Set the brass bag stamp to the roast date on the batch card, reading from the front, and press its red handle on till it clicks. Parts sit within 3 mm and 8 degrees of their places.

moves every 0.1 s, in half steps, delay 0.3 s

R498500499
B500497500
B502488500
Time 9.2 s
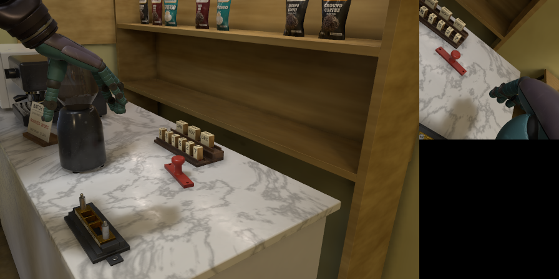C520 R447542394500600500579500561096t515488623i521606624m504606625r487607622l472604602e358436375

B503475500
R504500493 B505462500
B506452499
B508443499
B509437499
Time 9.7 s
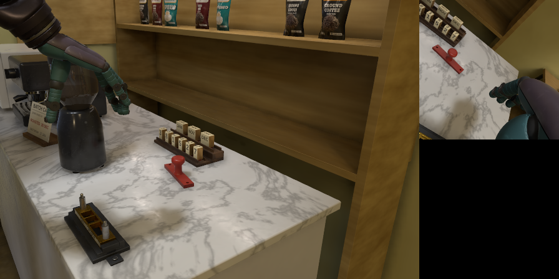C520 R451542391500600500579500561096t515488623i521606624m504606625r487607622l472604602e362436372

B509433499
B509432499
B509433499
B508436500
B507442499
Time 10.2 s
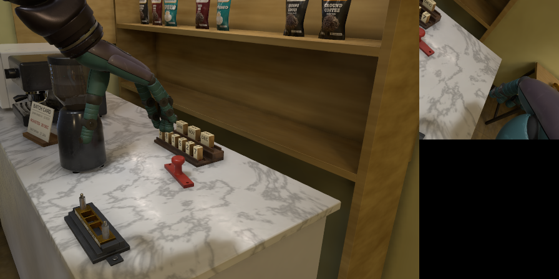C520 R474542367500600500580500561096t515488623i521606624m504606625r487607622l472604602e383436351

B506450499
B506461499
B504473500
B502485500
hold
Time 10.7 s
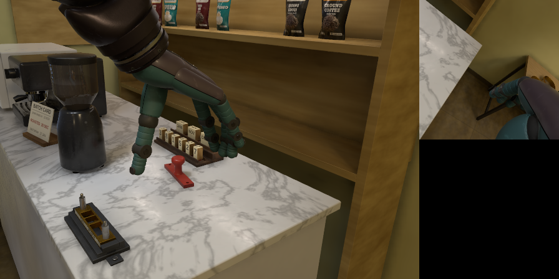C520 R496542345500600500580500560096t515488623i521606624m504606625r487607622l472604602e405436328

hold
hold
hold
hold
hold
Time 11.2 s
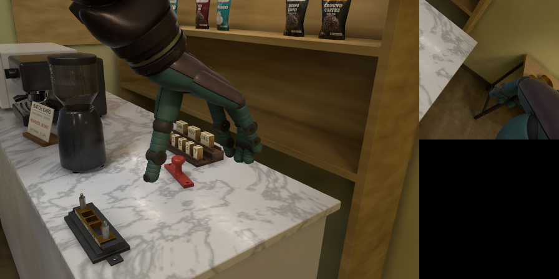C520 R499542342500600500580500560096t515488623i521606624m504606625r487607622l472604602e410436323

Ri499500500m500493500r500499500
Ri497500500m500467494r500480501l501492504
Ri495500500m501445473r501448487l503463506
Rm502451457r502439457l507440486
Ri497500500m502475462r502461448l506449460
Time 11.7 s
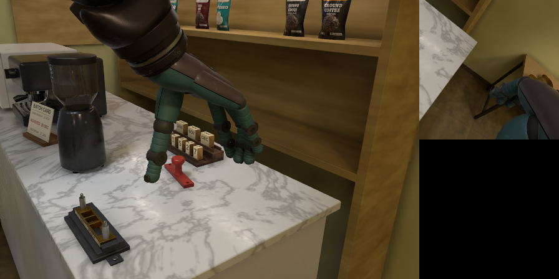C520 R499542342500600500580500560096t515488623i520606624m504601625r487605622l472604602e410436323

Rm501493480r502488463l506477456
Rm500498493r501499489l501497473
Rm500499495r500500498l500500490
R497500501t500505501i500491501m500500496r500500497l500500496
R498502512t500512501i500484501
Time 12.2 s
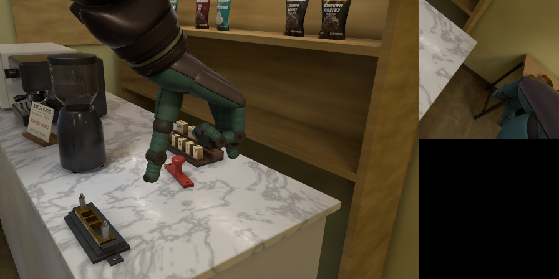C520 R499542342500600500580500560072t515488623i515605624m506544579r490540569l479539566e410436323

R500504527502500501500t500515501i500485501
R500508559503500503500t500513500i500487500
R502512587505500504500t500512500i500487500
R502518614505500504500t500513500i500488500
R503522629507500504500t500512500i500488500
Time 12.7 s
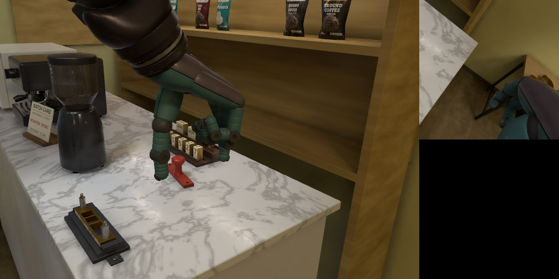C520 R499542344500600500580500560050t515502624i515588625m506544574r490540566l479539560e410436323

R502522639507500504500t500510500i500495500
R501522641507500504500t500509500i500495500
R501522641507500504500t500508499i501488498m500500499r500501499l500500499
R501522641507500504500t500502500i500498500m501500500l501500500
R501522641507500504500t501510498i501490498m500500499r500500499l500500499
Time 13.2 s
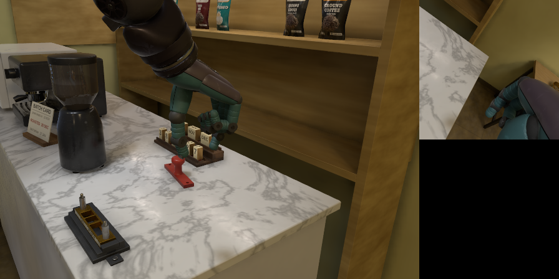C520 R500546368496600504580501560024t515519624i515572625m506543574r490540566l479539560e417437327

R501522641507500504500t500500501i499504501m500500501r500500501l500500501
R501522641507500504500
R500522639509500505500i499506501
R500520639509500505500t500498500
R500520639509500505500
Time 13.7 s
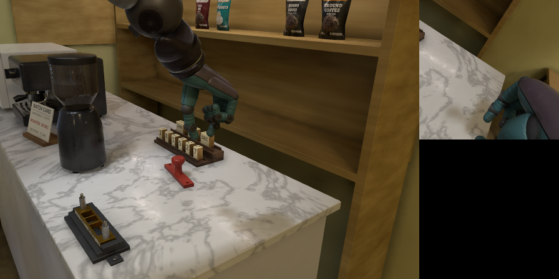C520 R501551397493599508580501560013t516527624i516566625m506543574r490540566l479539560e425441338

R502520639508500502500
R502522639508500502500
R502522639508500502500
R502522639507500504500
R502522639507500504500
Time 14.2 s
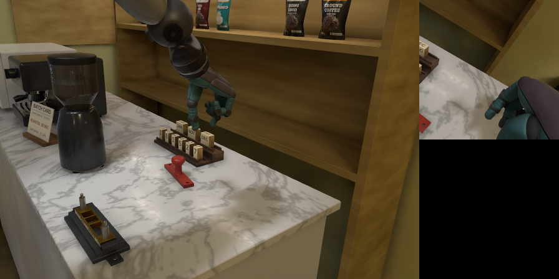C520 R501556425489598513580501561018t515524625i515569625m506543575r490541567l479539560e431449355

R502522639507500504500e501578597
R502522639509500505500e499584594
R502522639509500505500e501592590
R502522639509500505500
R502522637509500505500
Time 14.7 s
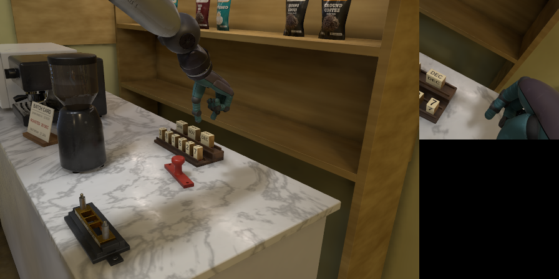C520 R502560454486597518580501561018t515524625i515569625m506543575r490541567l479539560e432461374

R502528631507500504500
R502536620507500504500
R499552594506500502500
R498562565
R498560533
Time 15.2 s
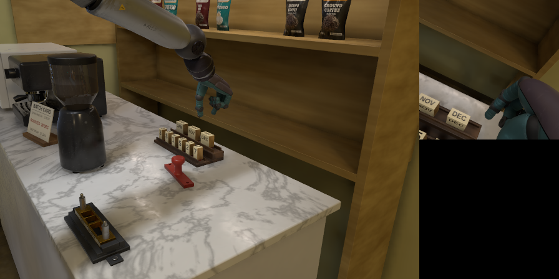C520 R502566482482596522579501561018t515524625i515569625m506543575r490541567l479539560e433482391

R500548513
R499530502
hold
R499504497502500501500
hold
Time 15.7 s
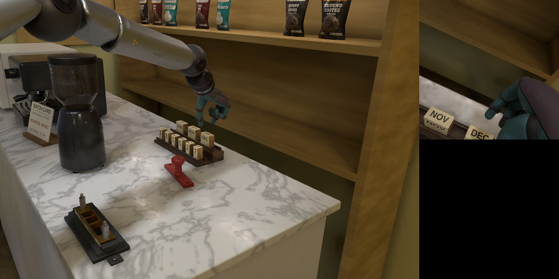C520 R502577494481595524579500561018t515524625i515569625m506543575r490541567l479539560e436501398

hold
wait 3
R498496493
R498494493
R498494493
hold
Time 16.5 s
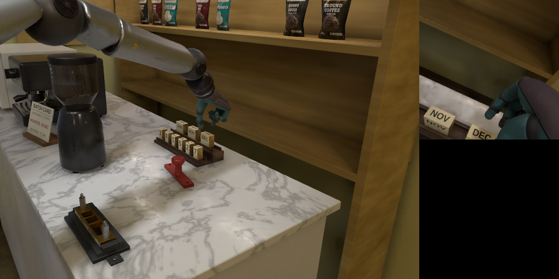C520 R502578494481595525579500561018t515524625i515569625m506543575r490541567l479539560e437502398

hold
hold
R500510494500502500500
R502522494
R502538494
R504546495
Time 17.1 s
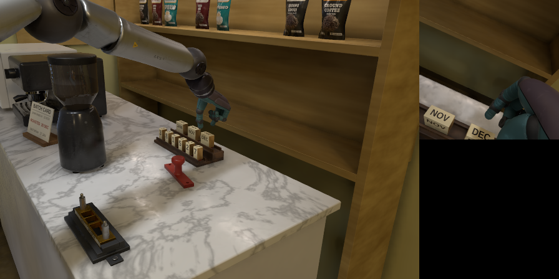C520 R502578494481595525579500561018t515524625i515569625m506543575r490541567l479539560e436501398

R504544495
R502538494
R499524496
hold
hold
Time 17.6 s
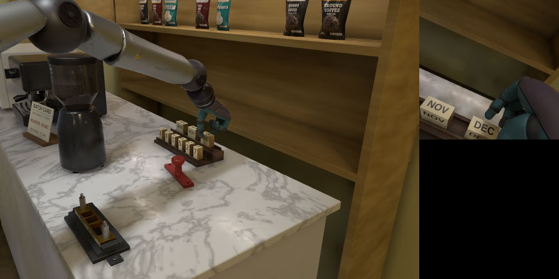C520 R503586493481595524580500560018t515524625i515569625m506543575r490541567l479539560e437506398

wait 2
Rt500506500i500495500
hold
Rt500506500i500494500
Rt500505500i501494500
Rt500504500i501494500
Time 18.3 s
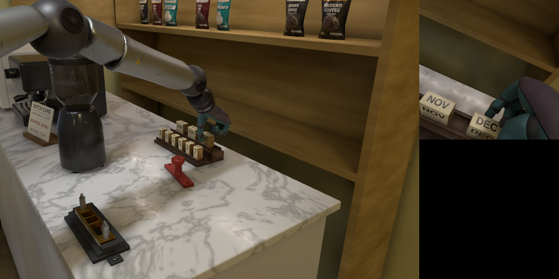C520 R503588493481595525580500560016t515525625i515568626m506543575r490541567l479539560e438508398

Rt500502499i500497499r500500499l500500499
Rt500506498i500494498m500500497r500500497l500500498
Rl501500497
Rt500508498i501494498m500500497r500500497
Rm500500497r500500497l501501497
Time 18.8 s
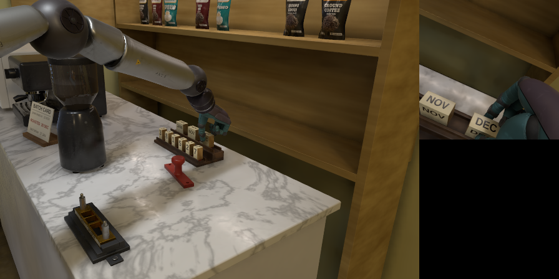C520 R503588493481595525580500560008t515530625i516562626m506543575r490540566l479539560e438508398

R499490496t501507498m500500497r500500497
R499480496
R499460496m500500497r500501498l500501498
R499436496
R493422481
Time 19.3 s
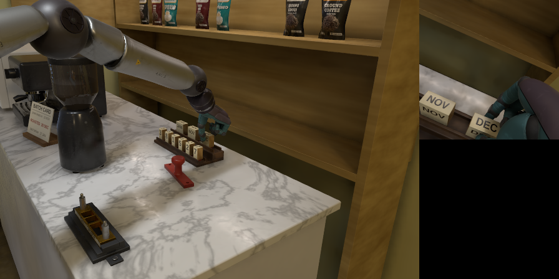C520 R503588493481595525580500560007t515531624i515562625m507544570r490540561l479540555e438508398

R480418456
R464434421
R450458394
R441482374
R437496367
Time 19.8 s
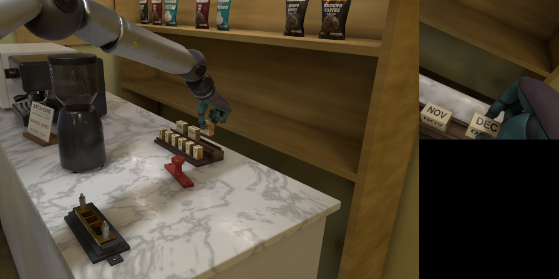C520 R502577491481595525580500560007t515531624i515562625m507544567r491541560l479541554e436498397

R437500362
R434500364
R435500362
R434500364
R434500364
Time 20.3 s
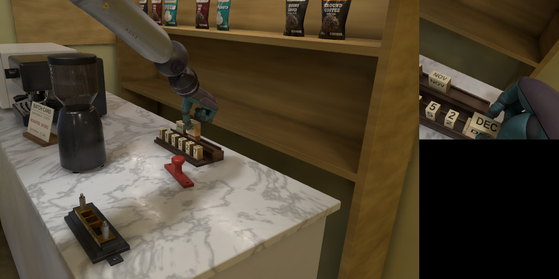C520 R492572469482595525580499560007t515531624i515562625m507544567r491541560l479541554e434471383

R436500364
R436500364
R436498364
R436498364
R438498367500498500500e517480375
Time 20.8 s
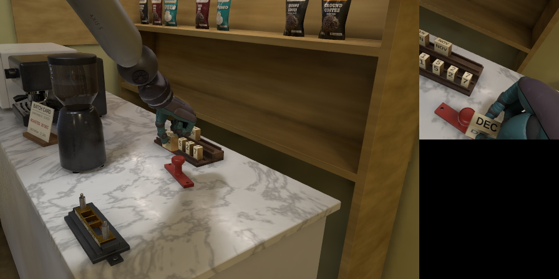C520 R479572442482595525580500560007t515531624i515562625m507544567r491541560l479541554e441457359

R438500367
R438500367
R438500367
R438500367
R441508381499498502500
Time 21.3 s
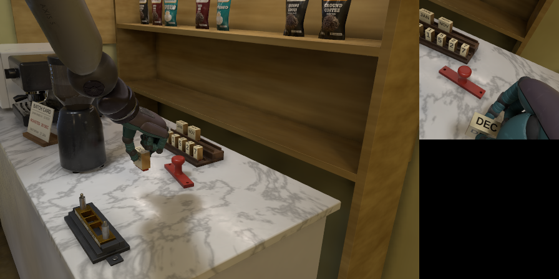C520 R466572415482595525580499560007t515531624i515562625m507544567r491541560l479541554e445451334

R452522401
R467540433
R481556460
R491560482
R496556492
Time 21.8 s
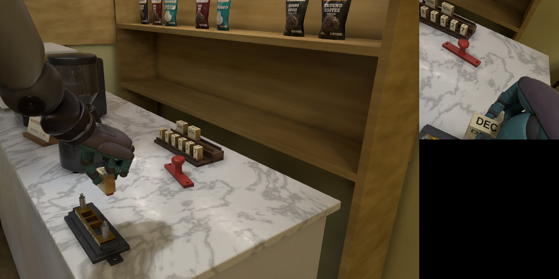C520 R455573390482595525579500561007t515531624i515562625m507544567r491541560l479541554e443450313

R497542497e551548499
hold
hold
hold
hold
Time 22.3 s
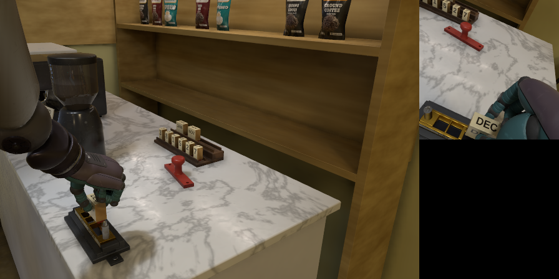C520 R452584385481595525579500561007t515531624i515562625m507544567r491541560l479541554e455460310

hold
hold
R498500499
R499500502
hold
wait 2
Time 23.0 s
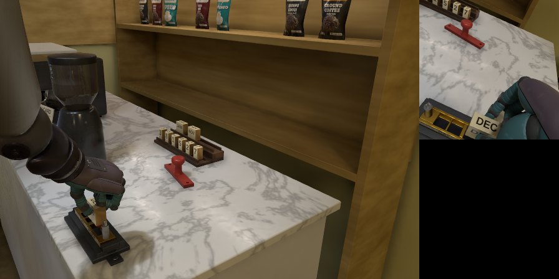C520 R452585385481595524579500561007t515531624i515562625m507544567r491541560l479541554e456462310

hold
R497502497
R497504497502500501500
R497508495504500499500
R499512496506502500500
R499514496
R499514497504500501500
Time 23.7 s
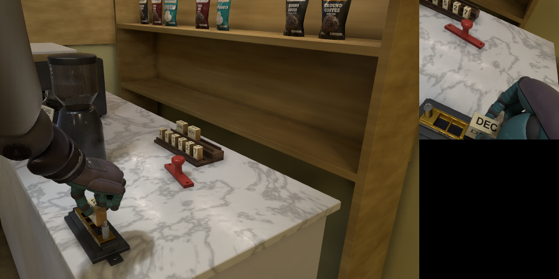C520 R452586386481595525579500561007t515531624i515562625m507544567r491541560l479541554e457463310

R499514497
R498514499502500501500
R498514499
R498512499
R498512499
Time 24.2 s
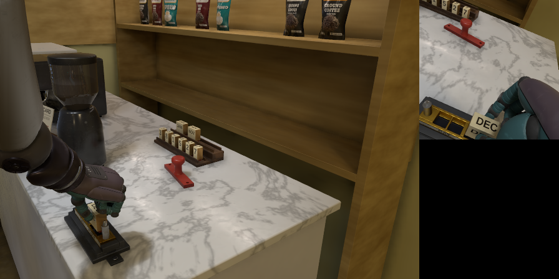C520 R452588385481594527579499561007t515531624i515562625m507544567r491541560l479541554e461468307

R499512497
R496514499
R496514499
R498510499
hold
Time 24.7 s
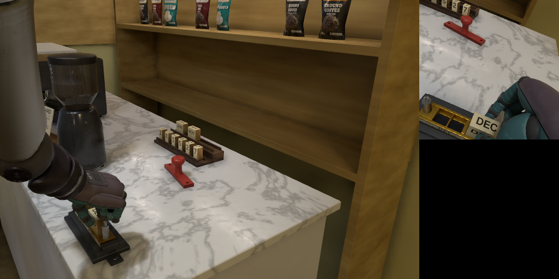C520 R453591385481594528580498560007t515531624i515562625m507544567r491541560l479541554e464472307

hold
hold
Rt501504499i501495499
Rt500501500i500498500
Rt500499500i500501500
Rt500497500i500503500
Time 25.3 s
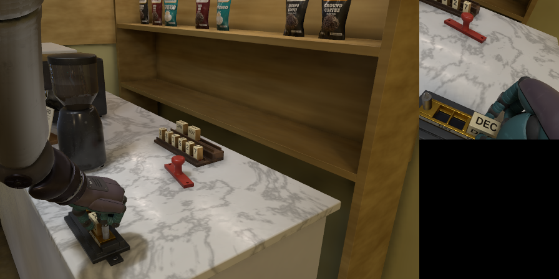C520 R453593385481594528580498560008t516531624i515563626m507544567r491541560l479541554e466474307

Rt500495500i500505500
Rt500494500i500506500m500500502r500500502l500499502
Rm500498504r500499505l500499504
Rm500498504l500499504
Rm500500505r500499503l500499503
R498488499r499500502l500500502
R498472499m500501502r499500502
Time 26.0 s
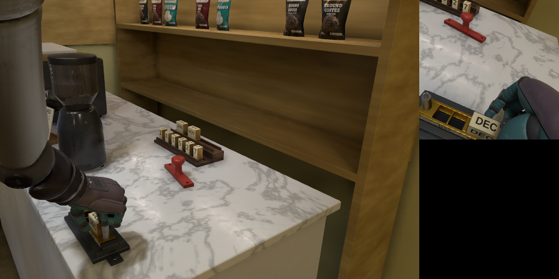C520 R453593385481594528580498560017t515524624i516569626m507542570r491541563l479540557e466474307

R498442499
R497418503
R500408525
R506414554
R511442590
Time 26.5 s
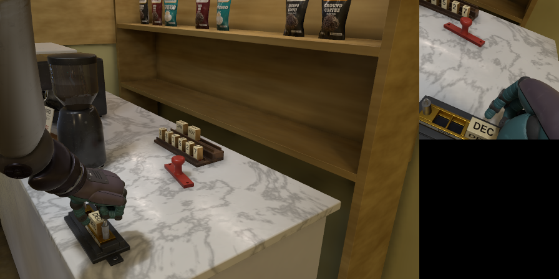C520 R453588385481594528580498560018t515524624i516570626m507543574r490540566l478539559e462470307

R517468617
R519488632498500499500
R519496638
R519496638e497508623
R517496638e492512617
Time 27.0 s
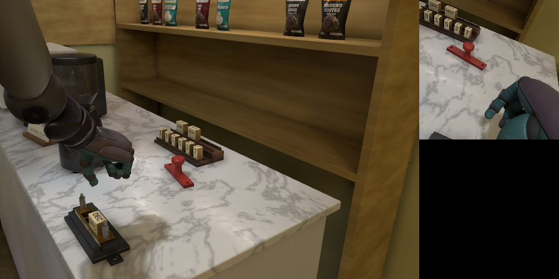C520 R455575399481594528580499561018t515524624i516570626m507543574r490540566l478539559e448454317

R520496636
R520498636
R521498637
R520498636498500499500
R520498634
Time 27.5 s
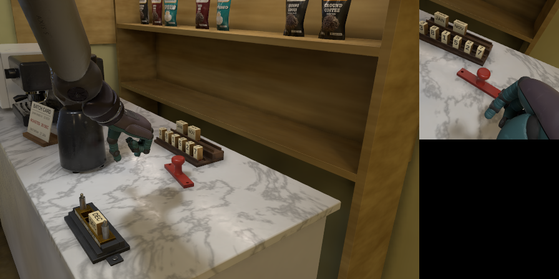C520 R459575428481594527580499560018t515524624i516570626m507543574r490540566l478539559e447455342

R518498634
R517498631
R518494628e360550644
R518492628
R519490630
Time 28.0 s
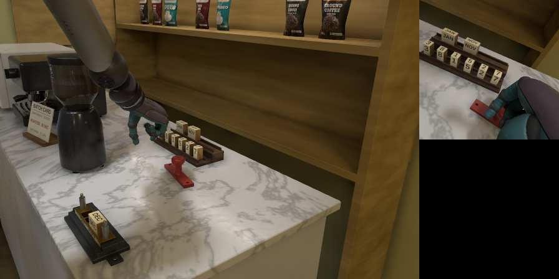C520 R464576455480595525580500560018t515524624i516570626m507543574r490540566l478539559e436458368

R521492633
R520494634
R520494634499500497500
R520496636
R517506623
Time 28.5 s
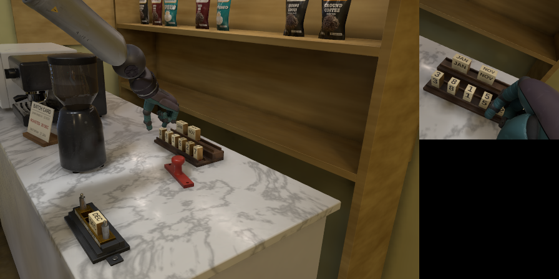C520 R468575482480595526580500561018t515524624i516570626m507543574r490540566l478539559e411473394

R513522605
R509534570
R505538537
R502528513
hold
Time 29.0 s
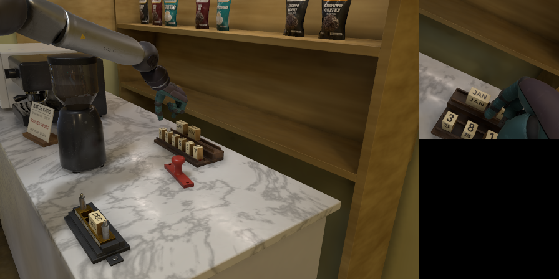C520 R471577507481595524579501561018t515524624i516570626m507543574r490540566l478539559e409499407

hold
hold
R499498496500500500500
hold
R499502496
R499514496
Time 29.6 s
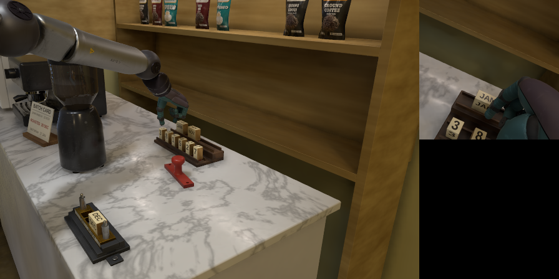C520 R472582511481595525580500561018t515524624i516570626m507543574r490540566l478539559e412509408

R501528496500498500500
R501544496
R501550496
R501548496
R499538496
R499522496
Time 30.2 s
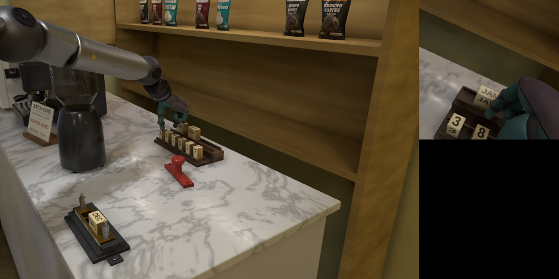C520 R472586511481595524579500561018t515524624i516570626m507543574r490540566l478539559e413512409

hold
hold
R499498496
hold
hold
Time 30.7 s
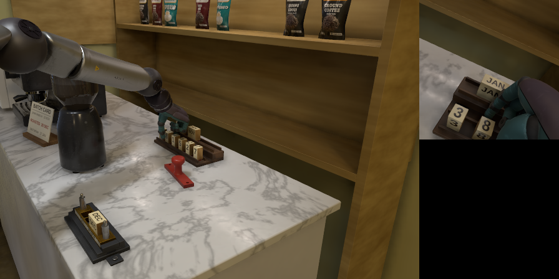C520 R472593511481595524579500561018t515524624i516570626m507543574r490540566l478539559e415516409

hold
hold
R498496493
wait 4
R501498496
R501498498t499505500i499495500
hold
R501498498501500498500t500505500i500494500
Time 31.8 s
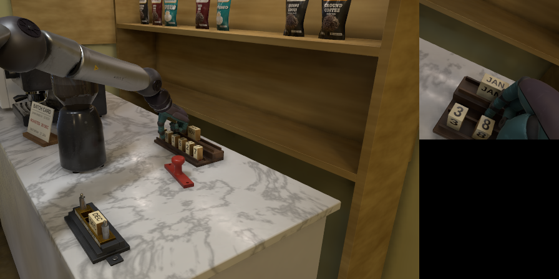C520 R472593510481595524579500561018t515524624i516570626m507543574r490540566l478539559e414516409

Rt500504500i501494500m499501501
Rt500504500i501494500
R497498495500500500500t500504500i501493500
Rt500503499i500495498m500500499r500500499
Rt501505498i501494497m500500497r500500497l501500498
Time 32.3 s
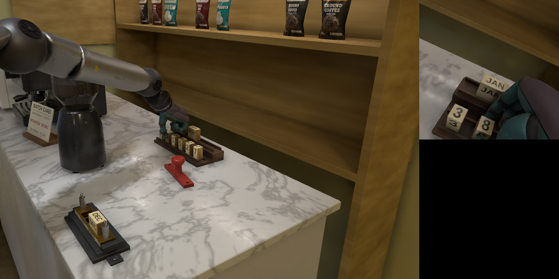C520 R472593511481595524579500561009t515529624i516563626m506543574r490540566l478539559e415516409

Rt501506498
Rm500500497r500500497l501500497
R499496496m500500497r500500497
R501486496i500495499m500500497l500500498
R501474496
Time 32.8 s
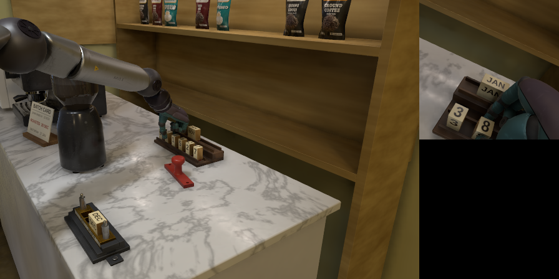C520 R472593511481595524579500561008t515530624i516561625m506544572r490540563l479539557e414516409

R499448496m500500497r500501498l500501498
R500428494
R498406487e478440495
R496398472
R495414437
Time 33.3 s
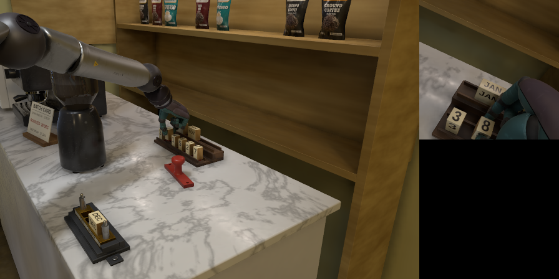C520 R472589511481595524579500561008t515530624i515561625m506544568r490540560l479540554e414514409

R489440402
R488470372
R482488360
R482498354
R482502354
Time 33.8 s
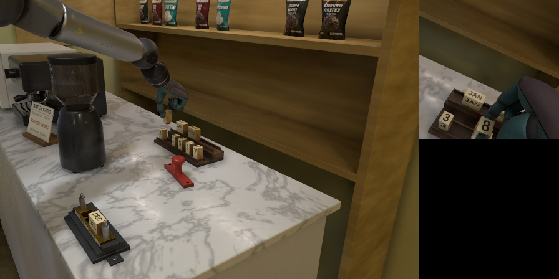C520 R472573501482595525579499561008t515530624i515561625m506544567r490541560l478541554e408496406

R480502353e549392413
R479502355
R477502361497500501500
R475502366
R472500369e625452357
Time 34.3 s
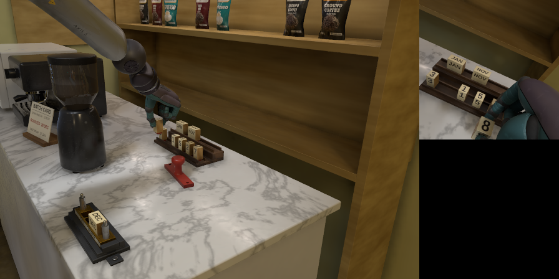C520 R468572473482595525579499561008t515530624i515561625m506544567r490541560l478541554e411469392

R469498368e614464354
R465494365e586472362
R461494364e562476371
R458496363e543480377
R458498363e529482383
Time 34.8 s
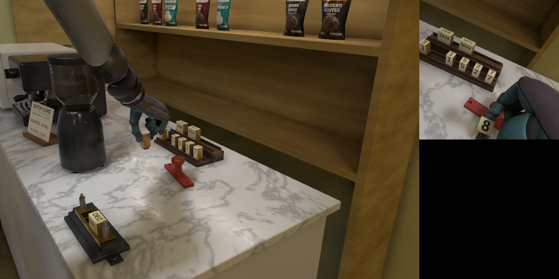C520 R464573446482595524580500560008t515530624i515561625m506544567r490541560l478541554e434456365

R456498362e517482388
R456498362e507484391
R455500364e499484392
R456502366e492488394
R460512382e502500408
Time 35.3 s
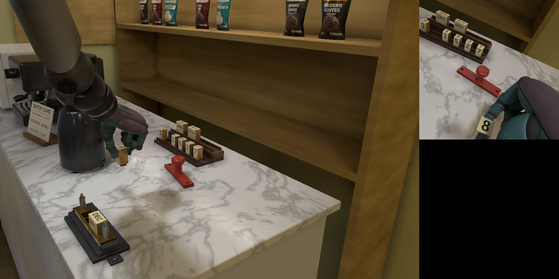C520 R456572419482595524579500561008t515530624i515561625m506544567r490541560l478541554e443451340

R468526404e524518430
R478542436e553540458
R488556465e574560484
R494558486e577566502
R495554494e566562511
